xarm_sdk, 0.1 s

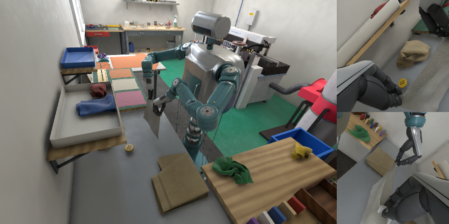R 378 -89 264, 0 0 -100, 21 98 0, 0, tips 16 35 126, 21 50 125, 7 48 125. L 380 98 264, 1 -1 -100, -99 15 -1, 0, tips 13 -37 125, 22 -48 125, 2 -49 125. Base. Camera 667 834 860, -35 -73 -59, -92 38 7
right.set_servo_cartesian([378.3, -89.3, 263.6, -179.9, 0.1, 167.8])
right.set_gripper_position(0)
right.move_thumb(16.2, 34.7, 125.6)
right.move_index(20.7, 49.8, 125.4)
right.move_middle(6.9, 48.3, 125.5)
left.set_servo_cartesian([380.4, 97.8, 263.7, -179.7, -0.2, -98.4])
left.set_gripper_position(0)
left.move_thumb(12.7, -37.1, 125.2)
left.move_index(21.8, -48.1, 124.9)
left.move_middle(1.9, -48.8, 124.9)
base.move(0.0, 0.0, 0.0)

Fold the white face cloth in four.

right.set_servo_cartesian([378.2, -89.6, 263.1, -179.8, 0.1, 167.7])
right.move_thumb(19.3, 72.1, 107.7)
right.move_index(18.8, 26.9, 113.7)
right.move_middle(4.8, 37.3, 119.1)
left.set_servo_cartesian([380.4, 97.8, 262.7, -180.0, 0.1, -98.4])
left.move_thumb(19.0, -73.5, 107.8)
left.move_index(17.7, -25.6, 113.5)
left.move_middle(4.6, -39.1, 119.0)
base.move(0.2, 0.0, 0.0)
